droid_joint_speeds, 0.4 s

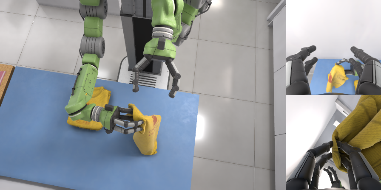R joints -4 2 46 59 122 -95 -173, 558 84 1214, 9 99 10, -79 13 -59, 0, tips 18 -4 147, 18 8 147, -18 7 147, -18 -7 148. L joints -26 -36 95 104 116 117 -123, 484 119 1401, 94 1 -34, 0 -100 0, 90, tips 18 53 147, 18 -53 147, -18 -53 147, -18 53 146. Torso joints 810. Base. Camera 689 124 2000, -30 -6 -95, -17 99 -1

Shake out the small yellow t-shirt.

[0.02, -0.09, 0.13, 0.04, -0.09, 0.02, 0.13, 1.00, 0.000, 0.000, 0.000, 0.000, 0.000, 0.000, 0.000, 0.000, 0.000, 0.000, 0.000, 0.000, 0.11, 0.01, -0.04, 0.12, -0.15, 0.10, -0.07, 0.28, 0.000, 0.000, 0.000, 0.000, 0.000, 0.000, 0.000, 0.000, 0.000, 0.000, 0.000, 0.000, -0.003, 0.000, 0.000, 0.000]
